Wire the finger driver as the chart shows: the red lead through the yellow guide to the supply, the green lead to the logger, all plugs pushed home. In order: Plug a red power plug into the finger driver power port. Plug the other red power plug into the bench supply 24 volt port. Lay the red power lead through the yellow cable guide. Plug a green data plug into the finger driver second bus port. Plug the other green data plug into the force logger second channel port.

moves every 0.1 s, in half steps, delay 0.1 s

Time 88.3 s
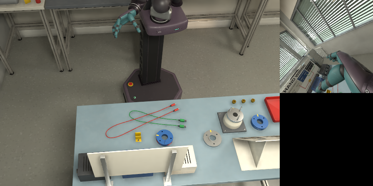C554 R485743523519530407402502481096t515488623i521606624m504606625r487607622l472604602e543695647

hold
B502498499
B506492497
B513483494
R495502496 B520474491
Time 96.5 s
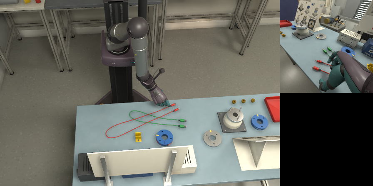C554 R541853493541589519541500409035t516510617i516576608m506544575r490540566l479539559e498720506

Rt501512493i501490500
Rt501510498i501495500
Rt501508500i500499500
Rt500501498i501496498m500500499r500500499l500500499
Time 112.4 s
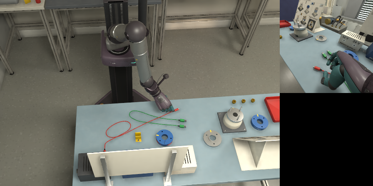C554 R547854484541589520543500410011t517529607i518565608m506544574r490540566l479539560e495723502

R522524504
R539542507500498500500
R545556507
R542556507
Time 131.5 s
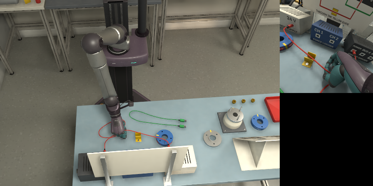C554 R481866443529596500500500400000t517541607i519551608m507545562r490543556l478542551e445734492

R498500501500500500500
hold
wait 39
R500490497
R500480490
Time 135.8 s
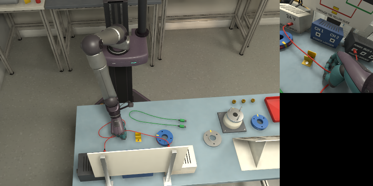C554 R480867444529596500500500400000t517541607i519551608m507545562r490543556l478542551e445735492

R500476483
R498482480
R499496478
R499506478
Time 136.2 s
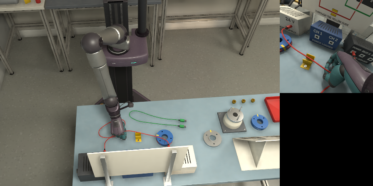C554 R480864441529596500500500400000t517541607i519551608m507545562r490543556l478542551e445733493

R500516486
R500518493
R499514498
hold
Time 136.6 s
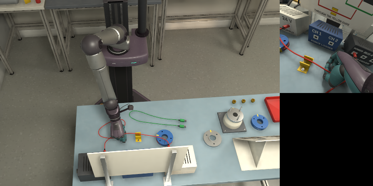C554 R480866438529596500500500400000t517541607i519551608m507545562r490543556l478542551e444735492

hold
hold
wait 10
R501504494
R501508487t501504497i501497497m500499502r500499501l500500501
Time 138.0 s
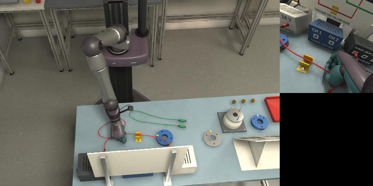C554 R480867438529596500500500400000t517541607i519551608m507545562r490543556l478542551e444736491

R500508490t500495499i499508499m500498504r500499502l500499503
R499504498t499485500i498515500m499500508r500497506l500499505
R499498516t499484500i497518500m499499510r500498506l501498507
R498496528t500489499i498513500m500498505r500499504
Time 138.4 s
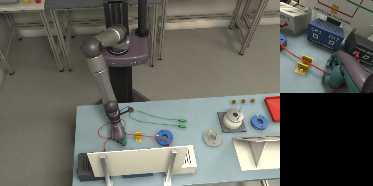C554 R480868437529596500500500400011t517529607i517565608m506544571r490540561l478540556e444737490

R497496527t500494500m500499503r500500502l501499503
Rm500501501r500500502
Rr500500502l500500501
Rt500499500r500500502
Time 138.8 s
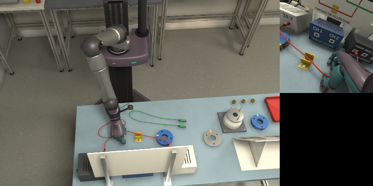C554 R480868440529596500500500400019t517523607i517571607m506544574r490540564l479539559e444736491

Rr500500502
hold
R501492492t498490504i498511506
R503480476t498486512i498517516
R503472466t499485514
R501478467i500513509
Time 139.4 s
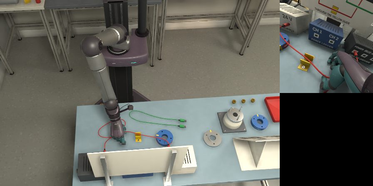C554 R480866438529596500500500400031t515515612i515578615m506544574r490540566l479539560e444736491

R501490474t500496504i500510503
hold
Ri500499499
Rt500499500i500497499
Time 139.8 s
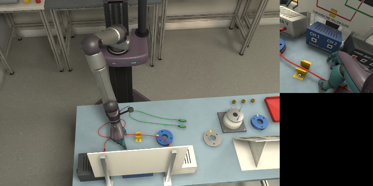C554 R481864434529596500500500400047t515506622i515592624m506544574r490540566l479539560e444735492

Ri500497499
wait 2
R500500510
R498500518
R498500528
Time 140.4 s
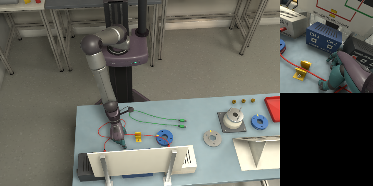C554 R481864434529596500500500400047t515505622i515589623m506544574r490540566l479539560e444735492

R497492534
R498468531t499500500
R498436528
R507402527500500497500t499500500
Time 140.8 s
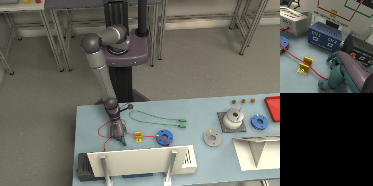C554 R480862438529596500500500400047t515505622i515588623m506544574r490540566l479539560e444732493

R518382529501502494500t499500500
R538380532500504490500
R559390539501506487500
R586416545500508483500
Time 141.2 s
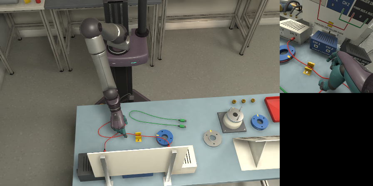C554 R484843443532595499499500400047t514505622i515588623m506544574r490540566l479539560e446715509

R606442552499508481500
R619468557499510478500
R625482561499510478500
R626492560498510477500
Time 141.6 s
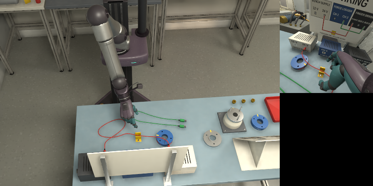C554 R499833451541591497494500400046t514505622i515588623m506544574r490540566l479539560e454710514

R625498561498510477500
R625506561497512478500
R625514561497512478500
R622526561498510480500
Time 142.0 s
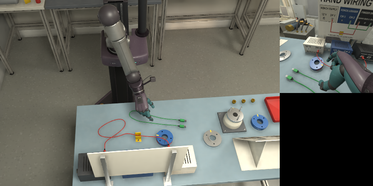C554 R521832460552585494488500401046t514505622i515588623m506544574r490540566l479539560e467709512

R618538558498510480500
R606552552497508482500
R592564547497508485500
R571568538
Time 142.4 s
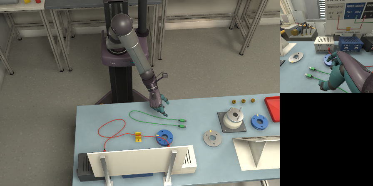C554 R542838470561578489482500402046t514505622i515588623m506544574r490540566l479539560e481717503

R550562528498504494500
R527540517
hold
hold
